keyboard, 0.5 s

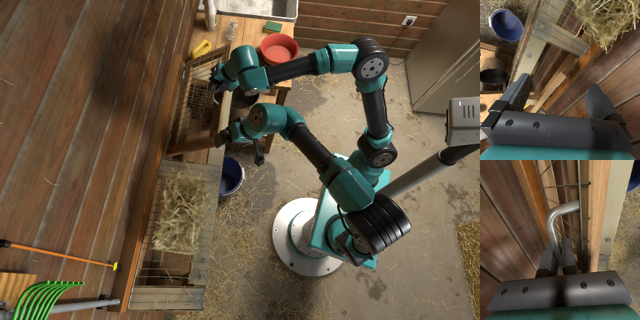R -61 911 693, -58 82 6, 81 58 -9, 10. L 7 876 450, -52 85 5, -82 -48 -30, 94. Camera 2135, 4 92 40, 100 -4 0

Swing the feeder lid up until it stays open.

R> a72 r48 w8 j3 x10 L> a46 f24 w35 k8 e13 j10
